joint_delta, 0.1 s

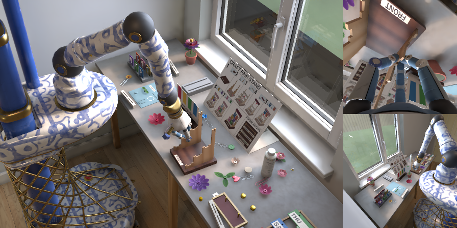R joints 50 49 14 125 18 -9 -147, 417 -231 70, 30 -8 -95, 5 100 -7, 0, tips 0 -10 147, 4 5 145, -5 4 145. Torso joints 502. Base. Camera -213 -1244 1320, 35 64 -69, 88 -48 0

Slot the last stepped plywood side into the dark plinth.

R501509500496497495500504t500516491i485489488m515490489 B500500500
